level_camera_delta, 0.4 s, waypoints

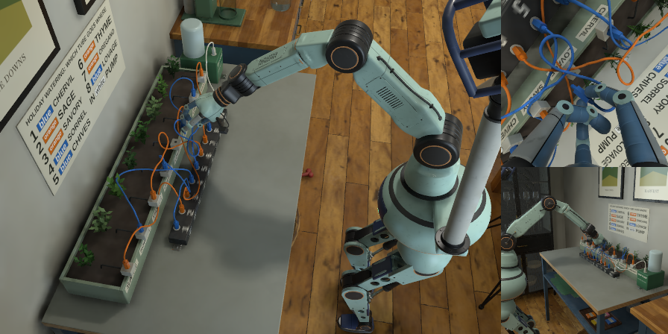R -204 1073 1049, -75 64 -14, -64 -76 -9, 19, tips 0 27 104, 12 2 144, -13 2 143. Base. Camera 2072, 0 77 64, 100 -1 0

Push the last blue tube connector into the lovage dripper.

R471518494496503511486t500500500i487499494m513499494 B500500500
